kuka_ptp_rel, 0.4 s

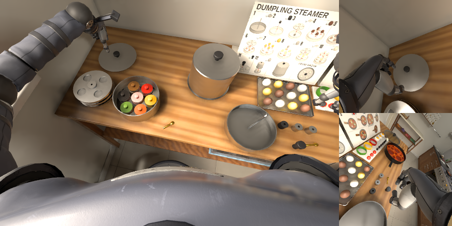R joints 91 95 -101 132 60 -112 140, 302 -492 1089, -1 0 -100, -28 -96 0, 8, tips 17 30 106, 18 63 108, 6 44 74, -10 40 66, -22 39 60. L joints 62 38 -66 76 40 -65 50, 689 260 1012, 0 0 -100, -98 -18 0, 39, tips 15 -10 124, 15 -84 125, 6 -43 74, -10 -40 66, -21 -39 59. Torso joints 831. Base. Head -2 66. Camera 110 -2 1519, 41 -1 -91, -4 -100 0

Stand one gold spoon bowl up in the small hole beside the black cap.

R: PTP_REL {A1 2.31, A2 8.63, A3 -5.97, A4 -8.46, A5 -1.70, A6 3.19, A7 1.53}
R: GRIP(8.5)
L: PTP_REL {A1 -0.14, A2 -0.12, A3 -0.06, A4 -0.26, A5 -0.10, A6 0.25, A7 0.00}
L: GRIP(38.9)
SET_torso({t1 2.0})
